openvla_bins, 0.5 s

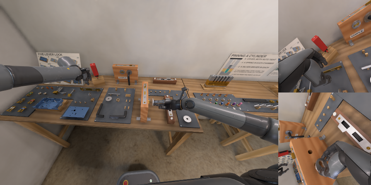R 110 66 625, -100 -5 4, 3 26 97, 30, tips 15 22 124, 25 66 125, 6 71 125, -14 43 56. L -392 -88 717, 0 71 71, 20 69 -69, 35, tips 17 -21 124, 26 -72 125, 6 -73 124, -13 -40 67. Base. Camera 611, 0 -70 -71

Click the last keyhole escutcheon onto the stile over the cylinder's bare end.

124 129 129 128 128 128 39 128 128 128 128 128 128 128 128 128 128 128 128 128 128 128 128 128 128 95 128 128 128 128 128 128 128 128 128 128 128 128 128 128 128
